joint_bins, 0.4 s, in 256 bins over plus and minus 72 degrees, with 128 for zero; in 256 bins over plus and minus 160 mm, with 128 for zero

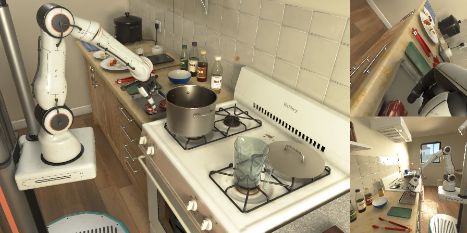R joints -24 6 127 55 38 -142, 487 302 51, 36 4 -93, -11 99 0, 51, tips 21 17 177, 21 116 178, 9 62 105, -14 57 94, -31 56 84. Torso joints 536. Base. Camera 257 -1072 793, 22 83 -51, 97 -25 0

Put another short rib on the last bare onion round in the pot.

128 134 130 141 125 115 95 128 128 128 128 128 128 128 128 128 128 128 128 128 128 128 128 128 128 128
